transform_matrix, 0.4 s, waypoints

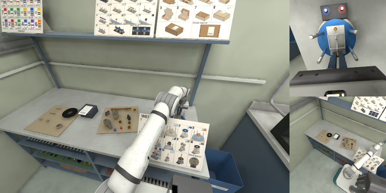R -187 -681 101, 0 0 -100, 100 0 0, 7. Base. Head -77 36. Camera -58 64 780, 18 -79 -59, -98 -22 0
matrix: 0.004 1.000 0.003 -0.187 1.000 -0.004 0.004 -0.681 0.004 0.003 -1.000 0.101; gripper: 0.007
base: 0.000 0.000 0.000
head: -1.350 0.625

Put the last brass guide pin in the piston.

matrix: 0.004 1.000 0.003 -0.186 1.000 -0.004 0.004 -0.680 0.004 0.003 -1.000 0.087; gripper: 0.000
